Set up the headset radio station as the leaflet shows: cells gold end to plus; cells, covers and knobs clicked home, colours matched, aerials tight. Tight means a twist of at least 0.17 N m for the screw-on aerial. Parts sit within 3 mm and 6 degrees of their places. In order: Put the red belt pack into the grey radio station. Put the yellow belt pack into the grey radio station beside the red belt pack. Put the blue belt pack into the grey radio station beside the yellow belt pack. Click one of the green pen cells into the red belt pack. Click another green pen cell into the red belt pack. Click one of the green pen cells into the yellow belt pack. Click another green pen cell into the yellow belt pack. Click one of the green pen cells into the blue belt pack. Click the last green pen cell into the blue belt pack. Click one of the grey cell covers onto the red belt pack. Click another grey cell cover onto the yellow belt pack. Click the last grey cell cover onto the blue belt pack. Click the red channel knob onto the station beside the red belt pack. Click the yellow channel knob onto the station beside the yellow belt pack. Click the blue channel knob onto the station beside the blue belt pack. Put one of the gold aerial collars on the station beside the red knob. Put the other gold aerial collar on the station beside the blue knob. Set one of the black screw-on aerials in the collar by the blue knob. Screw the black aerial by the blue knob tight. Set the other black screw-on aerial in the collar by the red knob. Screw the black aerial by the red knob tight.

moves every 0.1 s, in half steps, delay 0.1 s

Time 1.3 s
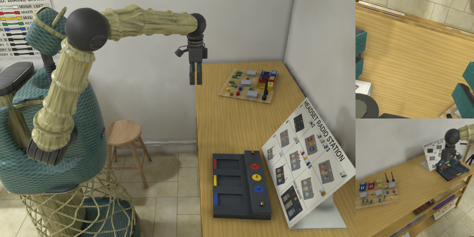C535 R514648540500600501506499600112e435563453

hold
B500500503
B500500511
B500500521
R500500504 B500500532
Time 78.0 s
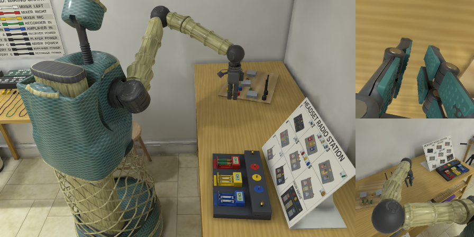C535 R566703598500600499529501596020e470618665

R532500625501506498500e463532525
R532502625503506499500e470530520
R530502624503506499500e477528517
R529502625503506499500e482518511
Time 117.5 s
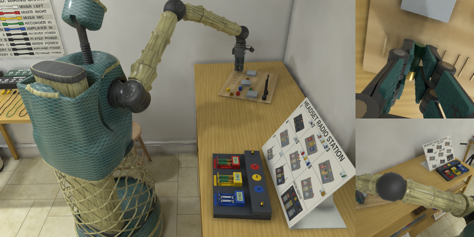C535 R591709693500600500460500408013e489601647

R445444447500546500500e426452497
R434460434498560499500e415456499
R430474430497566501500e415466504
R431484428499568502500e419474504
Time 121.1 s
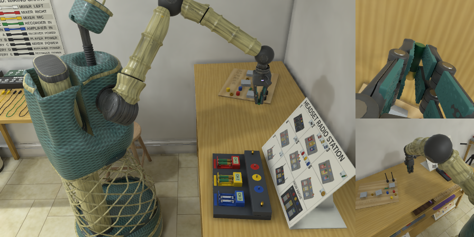C535 R593695568500600500401500512013e489581593

R497484494
R493470484
R483464465500504500500
R475470444500508500500e483478481
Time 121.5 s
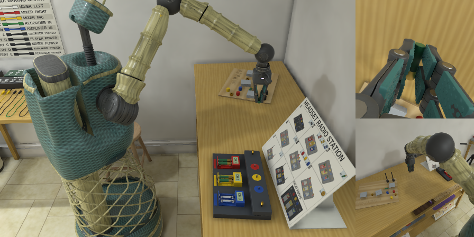C535 R591690564500600500401500513013e487578591

R466480423500516500500e486478480
R458492404500526500500e491482479
R454500395500534500500e497484477
R451506389499540502500e504488477
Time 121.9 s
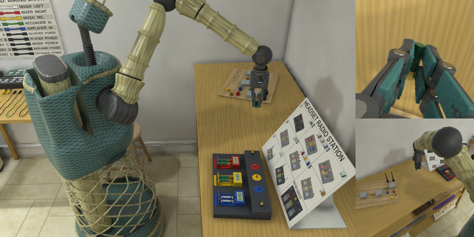C535 R583688544501600501405500530013e485574585

R450510386499542502500e510492475
R451510389499542502500e512494475
R449510388497542501500e516494472
R449510388497542501500e520496470
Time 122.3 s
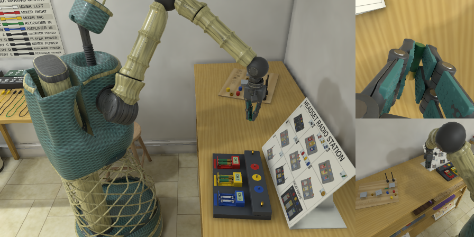C535 R573690519500600501419500558013e487571579

R451510389498540499500e523498467
R453510390500540500500e526500462
R451510389499542502500e531502458
R450510386497542501500e533504454
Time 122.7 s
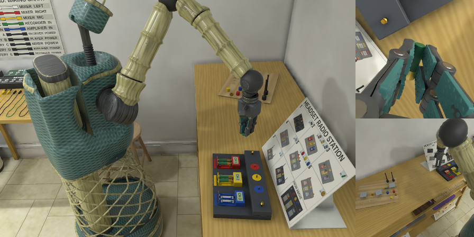C535 R562693495501600501440499580013e493571570

R452510387497542501500e535504451
R452510387497542501500e538506446
R452510387499542502500e540508442
R451510389500540500500e541510441
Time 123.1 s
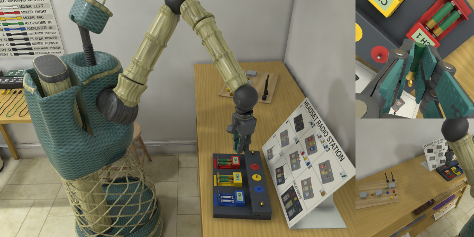C535 R552695470501600501468499595013e501571557

R451510389498540499500e541512436
R453510390497540501500e539514432
R453514392497538501500e539518428
R457516399497534501500e535518428
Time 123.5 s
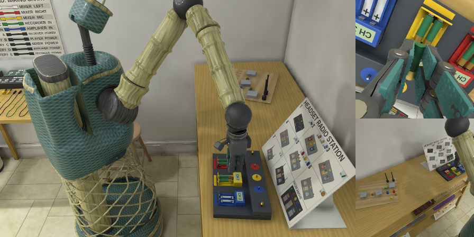C535 R542698446501600501497499600013e509574542

R463520412497524501500e528516431
R469522429500514500500e520514438
R479524453
R488526472498502499500
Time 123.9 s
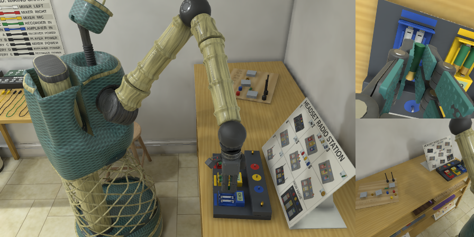C535 R535703431501600501510499600013e513576527

R495516488
hold
R499498502
hold
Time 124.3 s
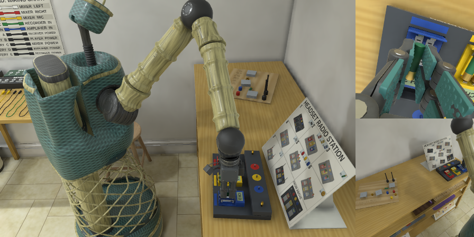C535 R535705429501600500510500599013e514577525

R499502502
R499514502
R496524502
R497524501
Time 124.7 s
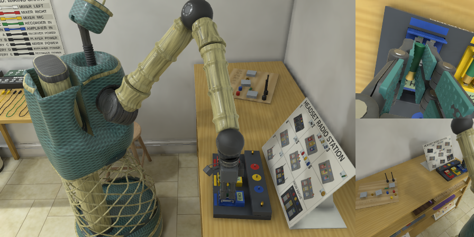C535 R534708429501600500510500600013e514577524

R499518502
R499512502
R499510502e506504494
R500506500e505504499
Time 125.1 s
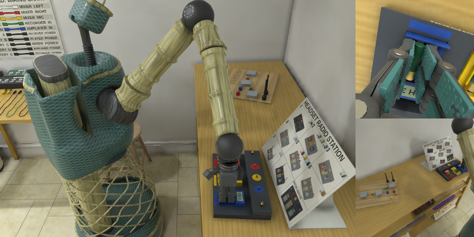C535 R534711429501600500510500600013e515578522

R500504500e503502499
Re499500497
hold
R500500500500500500500
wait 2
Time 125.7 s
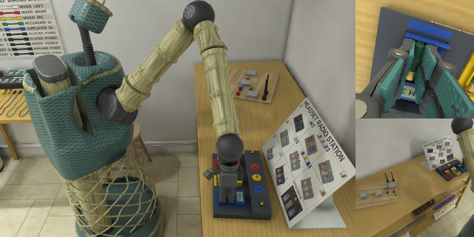C535 R534711429501600500510499600013e516578522

hold
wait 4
R500498500500500500510
R500500500500500500506
R499500502
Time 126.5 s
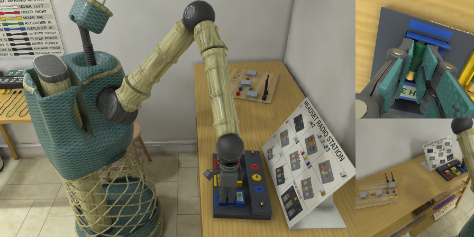C535 R534711429501600501510499600022e516579522

R499494502
R497482501499500497500
R500480500498500499500
R500488500499500502500
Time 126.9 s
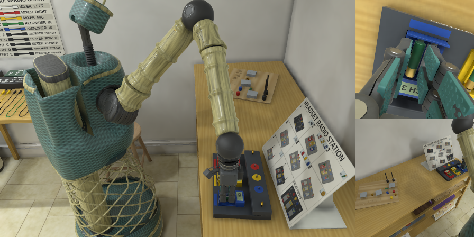C535 R534709429501600500510500600020e514577523

hold
R502500501501500503500
R500500500501500503481
R499498502500500500500
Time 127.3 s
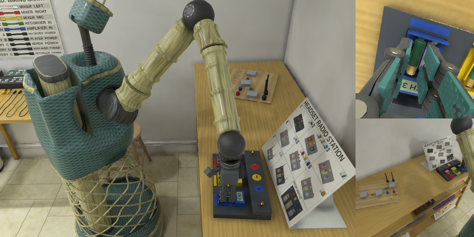C535 R535708429499600500510500600015e516578524

hold
hold
hold
R499504502
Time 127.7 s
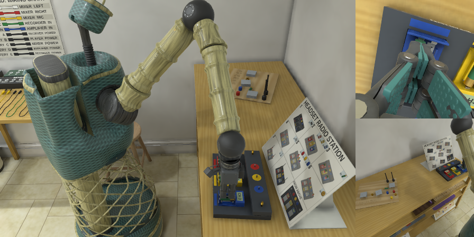C535 R535708429500600500510500600000e515578524

R500514500
R500518500
R500516500
R499512502
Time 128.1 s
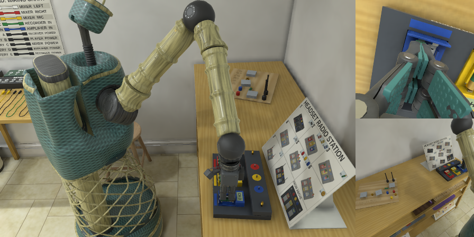C535 R535711429500600500510500600000e516579522

hold
hold
R499490502e503502511
R501474505
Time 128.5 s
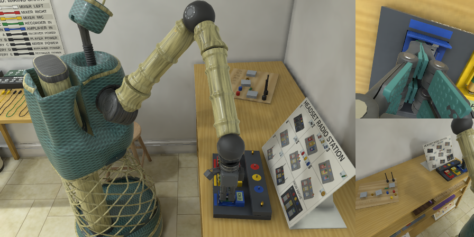C535 R535711429500600500510500600000e516579523

R507460520
R512454544
R521460572499496502500e485492582
R529472593501492503524e486498596
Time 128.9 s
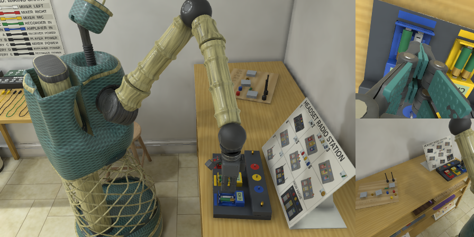C535 R537702438500600500509500600000e513576535

R537486609500486504500e486502600
R537494616501482505500e483504601
R537498620501480505500e480508599
R536502622500480507500e476512597
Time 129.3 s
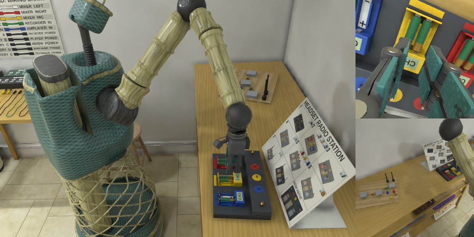C535 R545700463496600499497500600024e509578557

R539502621500478507500e474514593
R540500620500478507500e472516588
R540500620501478505500e469518586
R539502621501478505500e467520582
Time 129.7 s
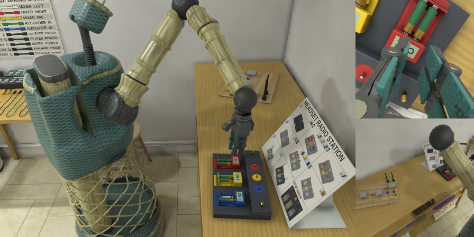C535 R553701489491600497480501598024e503582578

R539502621500478507500e467520578
R539500621500478507500e467522573
R540500620500478504500e467524569
R540502620500478504500e464508546
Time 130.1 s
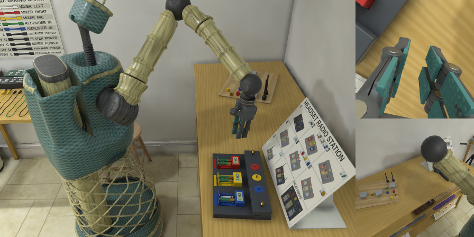C535 R561701515487599494464501593024e495587595

R540502620499478506500e462474501
R539502617499480506500e465450464
R541498618500478504500e476452458
R540498620500478504500e487468467
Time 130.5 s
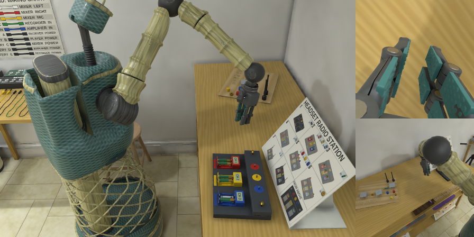C535 R569702541483598490449500586024e488581593

R542500623500478504500e497486482
R541502621498478503500e504500493
R540500620497480505500e511506502
R540500620497480505500e518512501
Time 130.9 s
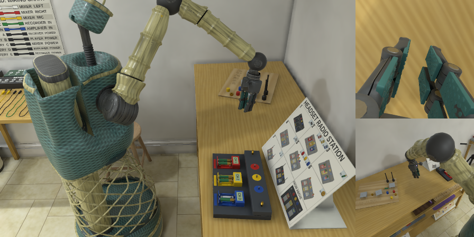C535 R578702567481597484436501577024e488580592

R541502621498478503500e520522514
R540504620498478503500e527524506
R540502620498478503500e529528510
R540500620497478505500e528542528
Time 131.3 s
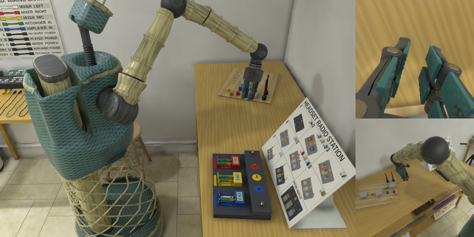C535 R586702593481596478424500565024e493586595

R540502620497478505500
R539504621496480502500e537548519
R538506614496482502500e542552515
R538508607499486502500
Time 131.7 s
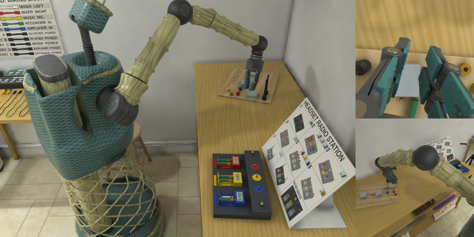C535 R594703619482594471415500553024e501597601

R531516594500492500500
R524520578500494500500
R518524552
R513526530
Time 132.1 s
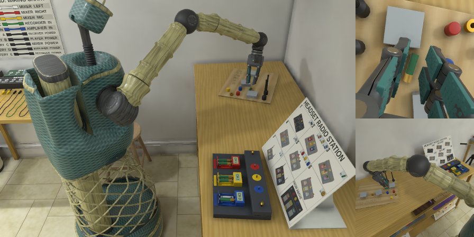C535 R600707637483594470413500549024e507610607

R505518512
R501506503
hold
hold
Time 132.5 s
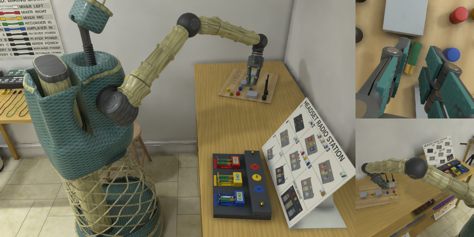C535 R600709638483594470413500549024e508612607

hold
hold
R498510496500504500500
R496522495500508500500
R498526496
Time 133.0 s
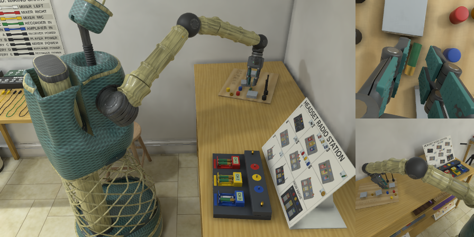C535 R600711638482594471414500551024e509613607

R498520499500502500500
R497516501
R500514500
R500510500
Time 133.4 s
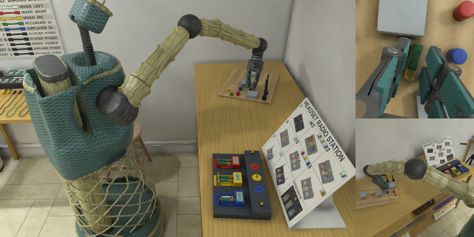C535 R600715638482594471415500552024e509614608

hold
hold
R500498500500500500484
hold
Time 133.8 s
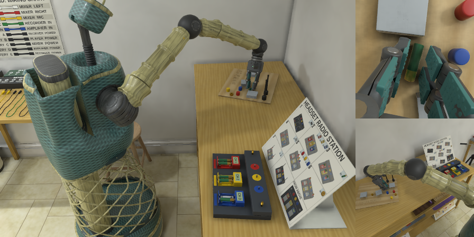C535 R600716638482594471415500552024e510614608

hold
hold
hold
hold
R500484500
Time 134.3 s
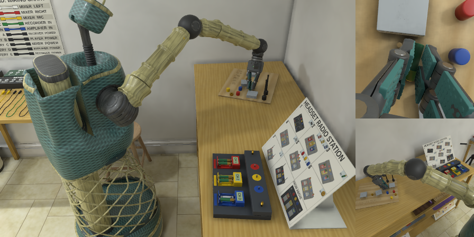C535 R600716638482594471415500552013e510614608

R498466499
R498448496
R494436487e479466492
R487432458500502500500
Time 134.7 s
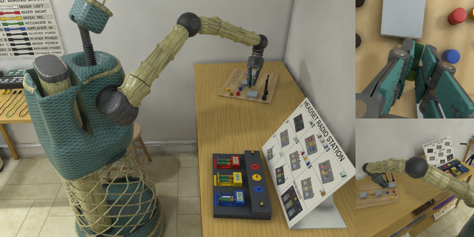C535 R600706636482594471415500552013e507609606

R475440428498506499500
R467456400498510499500
R464474387497514498500
R462488381497518498500
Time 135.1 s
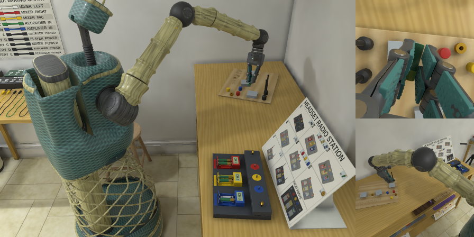C535 R593697617481594472419501558013e499594599

R460496380496520495500e465448473
R459500379496522495500e467456477
R459500379495522497500e474462473
R460500380495522497500e479464469
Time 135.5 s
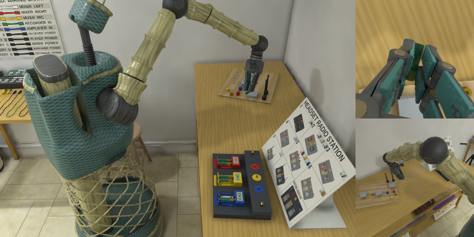C535 R585696591480594473429505570013e492583592

R461500379495522497500e483468469
R461498379495522497500e485470470
R460500378494522499500e487474470
R460500380494520499500e492478470
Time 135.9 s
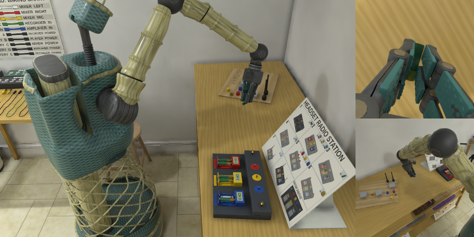C535 R577696564477594474442508581013e489576585

R460500380494520499500
R460500380495522497500
R461500379495522497500
R461500379492522498500
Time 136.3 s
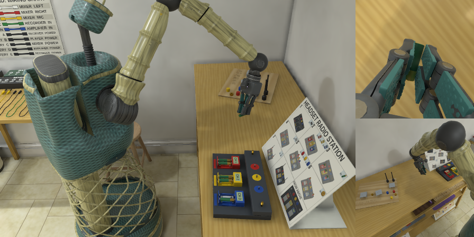C535 R569697538475594475455512589013e489571576

R460500380492522498500e509492473
R460500380494520499500e511494469
R461500379494520499500
R461500376493522500500
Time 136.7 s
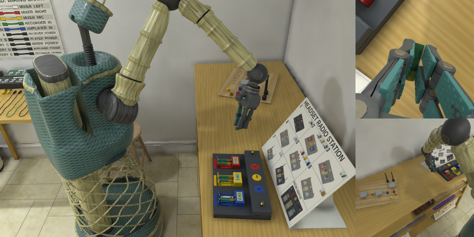C535 R560697512472593476470516594013e491569567

R460500380493522500500
R460500380491522499500
R461500379492520498500
R461500379494520499500
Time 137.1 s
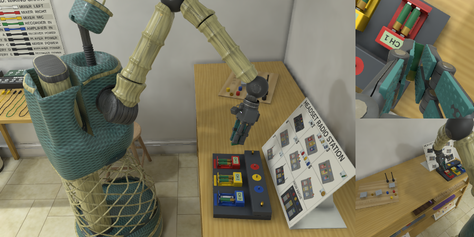C535 R552697486469592477486520597013e496568556

R461500379493522500500e532508449
R461500379493522500500e535512451
R462500381493520500500
R462504381493516500500
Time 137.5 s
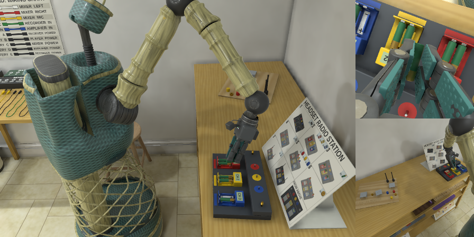C535 R544698460465592479502523597013e502569543

R465508388495514501500
R470516404495510501500
R477524424
R484528452
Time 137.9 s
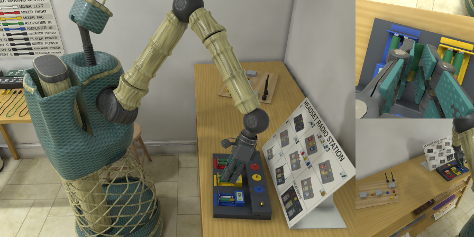C535 R537701439463591480509525596013e508572529

R491528472498500499500
R497518489
R499506497
hold
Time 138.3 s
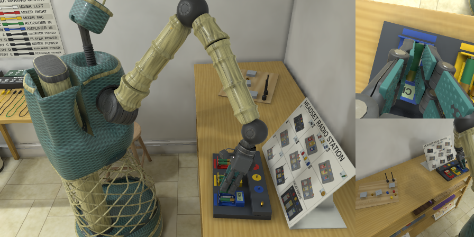C535 R536706435464591479509526596013e510574525

hold
R500506500
R500516500
R500522500
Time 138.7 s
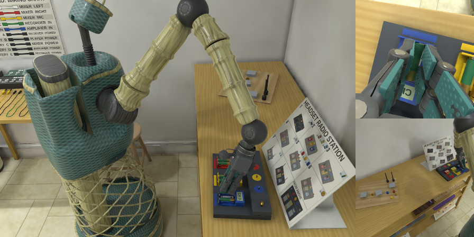C535 R536707435464591479509526596013e511574524

R500520500
R499512502
hold
hold
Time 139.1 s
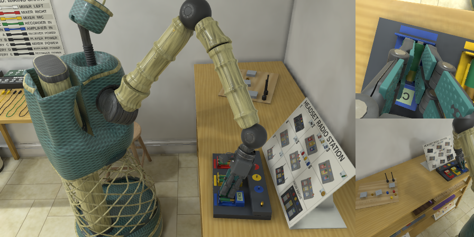C535 R536710435464591479509526596013e513576524

hold
R500498500500500500510
R500498500500500500506
hold
hold
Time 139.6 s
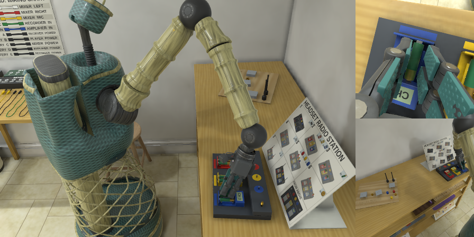C535 R536710435464591479509526596019e513576524

hold
R500486504
R499476506501500498500
R498482503506498490500
